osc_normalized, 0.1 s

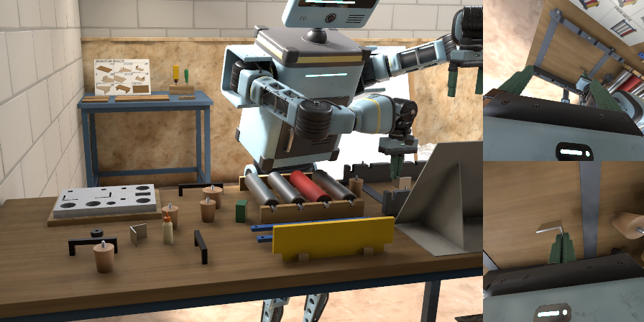R 393 102 915, 1 -1 -100, -21 -98 0, 2. L 500 244 1185, 0 1 -100, 0 -100 -1, 110. Base. Camera 1462 -1013 1363, -85 45 -27, 46 89 1

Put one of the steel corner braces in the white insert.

[0.002, -0.102, 0.096, 0.001, -0.001, 0.027, 1.00, 0.000, 0.000, 0.000, 0.000, 0.000, 0.000, -1.00, 0.000, 0.000, 0.000]
